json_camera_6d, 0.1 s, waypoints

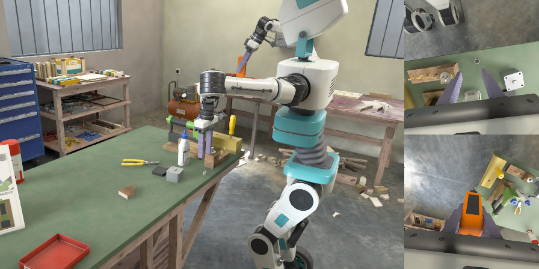R 198 -346 1720, -45 78 43, -32 31 -89, 42. L 11 84 1462, -5 94 35, -52 27 -81, 52. Base. Camera 1429, 5 -94 -35
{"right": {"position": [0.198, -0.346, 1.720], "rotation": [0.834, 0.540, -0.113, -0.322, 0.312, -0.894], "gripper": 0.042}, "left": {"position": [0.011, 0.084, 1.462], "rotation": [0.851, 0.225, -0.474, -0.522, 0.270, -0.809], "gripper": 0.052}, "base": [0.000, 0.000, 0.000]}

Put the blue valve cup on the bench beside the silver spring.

{"right": {"position": [0.199, -0.346, 1.720], "rotation": [0.833, 0.541, -0.120, -0.331, 0.312, -0.890], "gripper": 0.032}, "left": {"position": [0.010, 0.011, 1.483], "rotation": [0.856, 0.225, -0.465, -0.513, 0.272, -0.814], "gripper": 0.052}, "base": [0.000, 0.000, 0.000]}
